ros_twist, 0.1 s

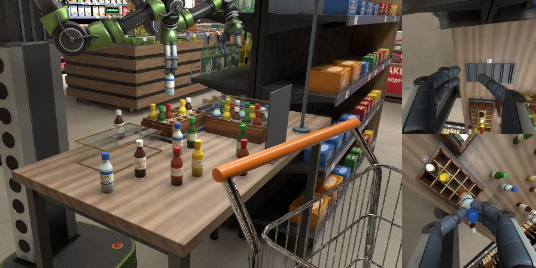R 417 137 1078, 11 -14 -98, 59 -79 17, 4, tips 0 -10 144, 12 11 146, -12 12 146. L 483 618 1101, -15 5 -99, 93 -34 -16, 32, tips 0 26 145, 12 -24 147, -12 -24 147. Base. Camera 1004 -1033 1283, -35 88 -32, 93 37 3

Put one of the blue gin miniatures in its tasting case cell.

right_twist: {linear: {x: 0.011, y: 0.079, z: -0.169}, angular: {x: -0.08, y: -0.01, z: 0.45}}
right_gripper: {position: 0.000}
right_thumb: {thumb_x: 0.000, thumb_y: 0.000, thumb_z: 0.000}
right_index: {index_x: 0.000, index_y: 0.000, index_z: 0.000}
right_middle: {middle_x: 0.000, middle_y: 0.000, middle_z: 0.000}
left_twist: {linear: {x: 0.000, y: 0.000, z: 0.000}, angular: {x: 0.00, y: 0.00, z: 0.00}}
left_gripper: {position: 0.033}
left_thumb: {thumb_x: 0.000, thumb_y: 0.000, thumb_z: 0.000}
left_index: {index_x: 0.000, index_y: 0.000, index_z: 0.000}
left_middle: {middle_x: 0.000, middle_y: 0.000, middle_z: 0.000}
cmd_vel: {linear: {x: 0.000, y: 0.000}, angular: {z: 0.00}}
